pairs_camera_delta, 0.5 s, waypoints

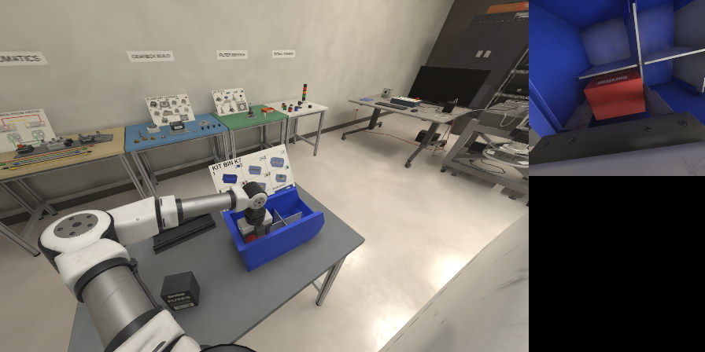R -32 238 656, 0 81 59, 88 -28 38, 79. Base. Head -28 36. Camera 686, 0 -81 -59

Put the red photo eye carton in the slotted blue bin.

position x=+0 y=+3 z=+2 rotation rx=-0.1 ry=+0.0 rz=-0.1 grip=+8 | base forward=+0 left=+0 turn_left=+0.0
